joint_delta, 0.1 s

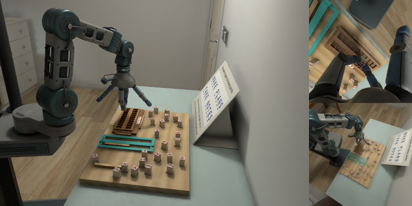R joints 36 -75 3 119 0 58 -37, 437 100 110, 0 0 -100, 24 97 0, 15, tips 0 -16 158, 120 0 142, 0 18 158, -119 0 143. Torso joints 541. Base. Camera 428 -978 635, 13 89 -43, 99 -12 3

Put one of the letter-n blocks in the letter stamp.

R501497506510500483497485t500502499i499500500m500497499r500500499
